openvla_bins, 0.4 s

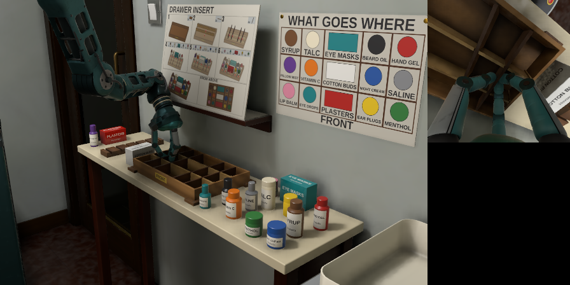R -144 43 1430, 3 96 28, -64 -20 74, 4, tips 0 -15 152, 7 4 152, -7 4 152. Base. Camera 1335, -1 -95 -31

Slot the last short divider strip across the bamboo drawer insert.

128 112 122 128 128 128 18 128 125 128 130 130 128 126 130 128 128 128 128
